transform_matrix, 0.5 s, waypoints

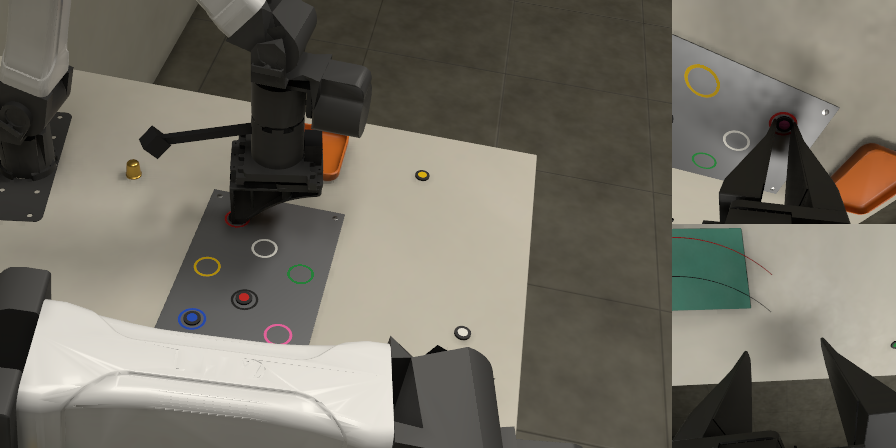R 399 -295 128, -4 6 -100, 2 100 6, 75. L 315 221 14, 2 0 -100, -2 100 0, 17. Camera 359 -603 804, 6 71 -70, 100 -1 8
right matrix: -0.999 0.016 -0.045 0.399 0.014 0.998 0.059 -0.295 0.045 0.058 -0.997 0.128; gripper: 0.075
left matrix: -1.000 -0.015 0.019 0.315 -0.015 1.000 0.002 0.221 -0.019 0.002 -1.000 0.014; gripper: 0.017

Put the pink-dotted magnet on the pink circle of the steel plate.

right matrix: -0.999 0.016 -0.045 0.399 0.013 0.998 0.059 -0.295 0.046 0.058 -0.997 0.128
left matrix: -0.999 0.022 0.048 0.334 0.022 1.000 -0.008 0.186 -0.049 -0.007 -0.999 0.045; gripper: 0.013
